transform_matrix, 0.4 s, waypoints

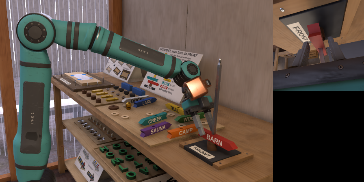R 550 -405 895, -8 -58 -81, 99 -14 1, 44. Camera -241 -982 1288, 61 75 -26, 78 -62 1
matrix: 0.121 0.990 -0.078 0.550 0.802 -0.144 -0.580 -0.405 -0.585 0.007 -0.811 0.895; gripper: 0.044

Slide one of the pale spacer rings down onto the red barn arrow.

matrix: -0.044 0.998 0.038 0.587 0.794 0.058 -0.605 -0.279 -0.606 0.004 -0.795 0.937
